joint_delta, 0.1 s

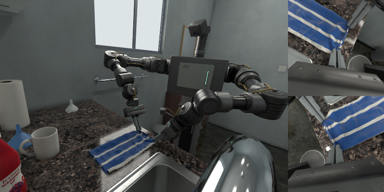R joints 100 48 -121 118 -31 -9 -86, 518 -193 18, 30 50 -82, 85 -52 0, 3. L joints 80 12 -88 84 -52 3 -110, 553 -74 18, 2 -62 -78, -100 -3 0, 2. Torso joints 742. Camera 1088 99 396, -86 -41 -29, -45 89 7

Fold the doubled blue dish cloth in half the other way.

R522498504496485518514497 L517493505490487511508498
